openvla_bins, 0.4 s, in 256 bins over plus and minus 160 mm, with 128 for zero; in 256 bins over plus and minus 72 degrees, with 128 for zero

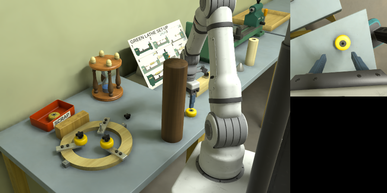R 188 24 1428, -1 86 52, 56 43 -71, 69. Base. Camera 837, 0 -85 -52

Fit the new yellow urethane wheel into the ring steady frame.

146 144 139 128 125 125 161 128 128 128
